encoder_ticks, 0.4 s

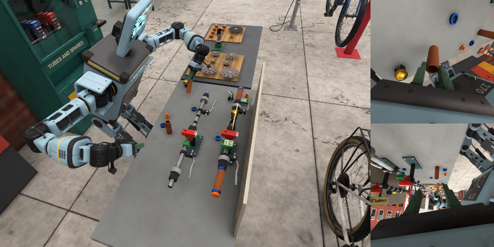R joints 101 105 -70 107 -33 79 82, 357 -432 229, 17 78 -60, -97 1 -25, 52. L joints 123 68 -99 113 -57 79 20, 397 257 122, -29 -47 -83, -25 -80 54, 30. Torso joints 385. Base. Camera 804 -928 987, -26 65 -72, 95 31 -6
3197,3243,1250,3268,1674,2945,2981,52,3443,2822,926,3333,1399,2943,2277,30,385,0,0,2048

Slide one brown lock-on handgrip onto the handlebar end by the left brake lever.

3197,3244,1249,3268,1674,2945,2980,52,3261,2752,1017,3024,1714,2950,1876,0,385,0,0,2048
